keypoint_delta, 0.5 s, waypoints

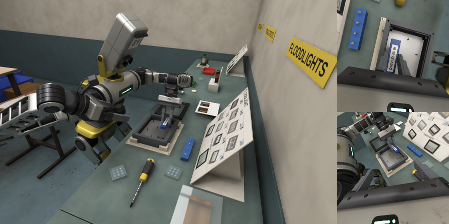R -173 318 537, 57 53 63, 73 4 -69, 110. L 8 478 730, -15 88 -46, -95 0 31, 25. Base. Camera 566, 2 50 86, 100 -4 0

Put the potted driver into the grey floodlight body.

R500500500 L490509492522499492475500506 B500500500
